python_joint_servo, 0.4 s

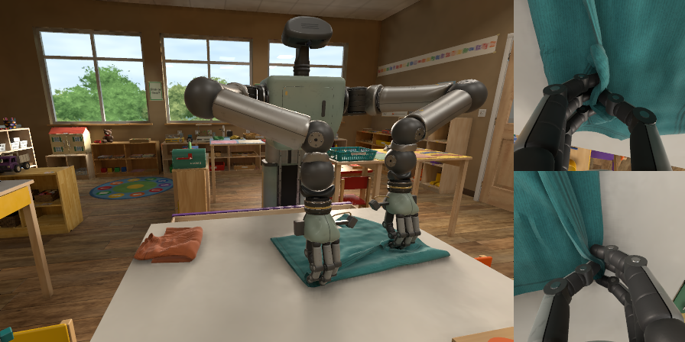R joints 91 27 -108 93 -68 -9 149, 573 -127 804, 16 1 -99, 98 12 16, 2, tips 0 -7 144, 23 -2 145, 0 12 148, -23 -1 144. L joints 93 35 -112 114 -69 -13 170, 476 155 806, 13 1 -99, -99 -3 -13, 2, tips 0 7 143, 23 -5 145, 0 -13 147, -23 -3 144. Torso joints 692. Base. Camera 1040 -358 1167, -96 18 -23, 18 98 0
right.servo_j([1.582, 0.472, -1.889, 1.628, -1.179, -0.157, 2.593])
right.gripper.move(0.002)
right.move_thumb(0.000, -0.007, 0.144)
right.move_index(0.023, -0.002, 0.145)
right.move_middle(0.000, 0.012, 0.148)
right.move_ring(-0.023, -0.001, 0.144)
left.servo_j([1.628, 0.607, -1.954, 1.993, -1.210, -0.229, 2.959])
left.gripper.move(0.002)
left.move_thumb(0.000, 0.007, 0.143)
left.move_index(0.023, -0.005, 0.145)
left.move_middle(0.000, -0.013, 0.147)
left.move_ring(-0.023, -0.003, 0.144)
torso.move(0.692)
base.move(0.000, 0.000, 0.000)

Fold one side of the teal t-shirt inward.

right.servo_j([1.590, 0.460, -1.882, 1.601, -1.188, -0.140, 2.580])
right.gripper.move(0.000)
right.move_thumb(0.000, 0.004, 0.139)
right.move_index(0.023, -0.006, 0.143)
right.move_middle(0.000, 0.000, 0.144)
right.move_ring(-0.023, -0.002, 0.144)
left.servo_j([1.651, 0.605, -1.935, 1.978, -1.230, -0.194, 2.950])
left.gripper.move(0.000)
left.move_thumb(0.000, -0.001, 0.139)
left.move_index(0.023, -0.002, 0.144)
left.move_middle(0.000, -0.003, 0.143)
left.move_ring(-0.023, -0.002, 0.143)
